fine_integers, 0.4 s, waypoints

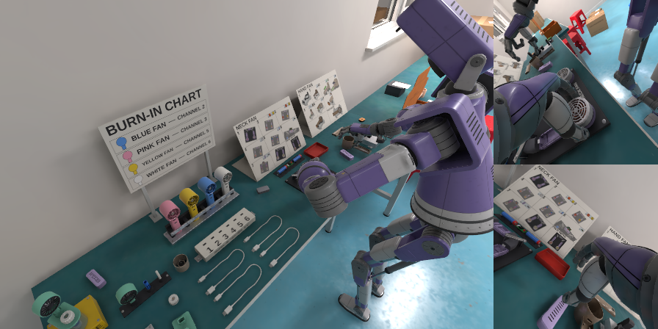R 397 -184 114, 39 1 -92, 91 15 38, 64, tips 15 7 125, 24 87 125, 6 86 126, -10 40 66. L 315 137 42, -1 1 -100, 7 100 1, 64, tips 15 -7 124, 24 -87 125, 7 -87 125, -10 -40 64. Base. Camera -23 918 899, 56 -51 -65, -70 -71 -5
39678,-18354,11409,18373,21424,3823,6432,1486,716,12452,2389,8668,12528,645,8629,12561,-994,4037,6578,31501,13712,4189,-1073,-31342,-224,6449,1489,-729,12433,2394,-8686,12529,681,-8672,12543,-985,-3996,6432,0,0,0

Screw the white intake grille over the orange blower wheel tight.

39705,-18372,11384,18374,21418,3812,6393,1402,714,12431,2452,8738,12525,660,8704,12512,-995,4050,6522,31360,13570,4189,9965,-29781,2,6434,1468,-746,12435,2348,-8598,12527,679,-8677,12539,-984,-4015,6503,49,0,0
